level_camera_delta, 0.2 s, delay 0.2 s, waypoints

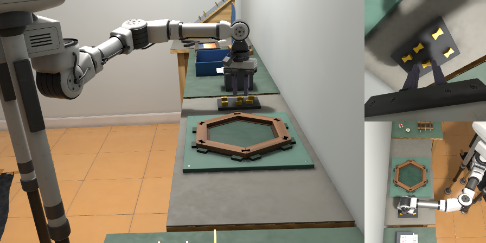R 182 462 1389, 0 100 0, -90 0 43, 30. Camera 1327, -3 38 93, 100 7 0

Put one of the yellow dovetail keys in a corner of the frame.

R500508504500485500500
